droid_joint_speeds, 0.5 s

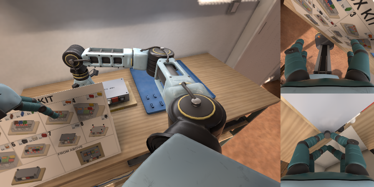R joints 78 57 -76 94 -92 92 28, 502 -283 97, -1 8 -100, -99 -13 0, 11, tips 18 -13 130, 19 14 131, -19 5 128, -19 -6 128. L joints 115 6 -89 83 -66 96 -12, 409 -52 266, 0 0 -100, 0 -100 0, 112, tips 19 66 131, 19 -66 131, -19 -66 131, -19 66 131. Torso joints 687. Base. Head -59 45. Camera 95 -70 540, 36 -61 -71, -86 -51 0

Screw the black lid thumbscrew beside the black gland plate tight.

[0.00, 0.01, -0.01, 0.02, -0.17, -0.05, 2.17, 1.00, 0.000, 0.000, 0.000, 0.000, 0.001, 0.002, 0.000, 0.002, 0.000, 0.000, -0.002, 0.000, 0.00, 0.01, 0.00, 0.02, 0.00, -0.01, 0.01, 0.00, 0.000, 0.000, 0.000, 0.000, 0.000, 0.000, 0.000, 0.000, 0.000, 0.000, 0.000, 0.000, 0.005, 0.000, 0.000, 0.000, 0.00, 0.00]
